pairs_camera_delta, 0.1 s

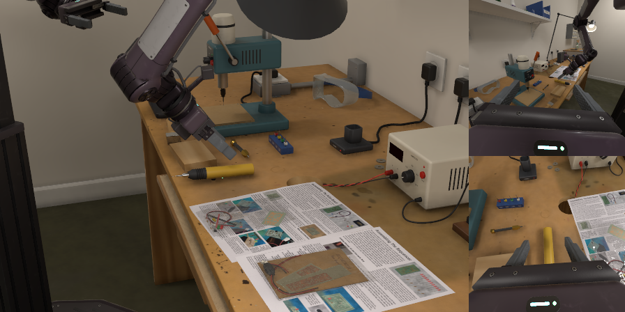R -22 -21 1335, 65 60 47, 29 37 -88, 72. L -331 -357 1631, 78 30 -56, -63 41 -66, 110. Camera 580, -2 -92 -39

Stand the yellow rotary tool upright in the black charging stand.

R: position x=-1 y=+5 z=+2 rotation rx=+0.0 ry=+0.9 rz=+0.4 grip=-3 | L: position x=+0 y=+0 z=+0 rotation rx=+0.0 ry=+0.0 rz=+0.0
